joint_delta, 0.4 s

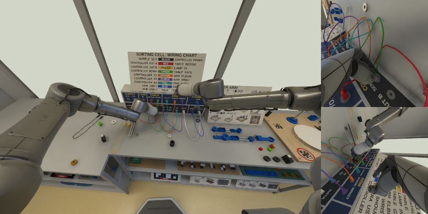R joints 73 69 -91 119 13 -24 17, 680 -153 1089, 76 -5 -64, 8 100 2, 16, tips 15 28 134, 16 74 136, 7 47 80, -11 43 71. L joints 78 35 -113 84 22 -20 0, 747 56 867, 76 16 -63, 16 89 42, 0, tips 17 -40 135, 18 -60 136, 7 -49 67, -11 -47 60. Torso joints 796. Base. Camera 136 -4 1499, 72 -2 -69, -3 -100 0

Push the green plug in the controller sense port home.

R500499500498501501499501t500500500i500499500m500500500r500500500 L497493501484502504498500t505464483i506534482r500500500 B500500500
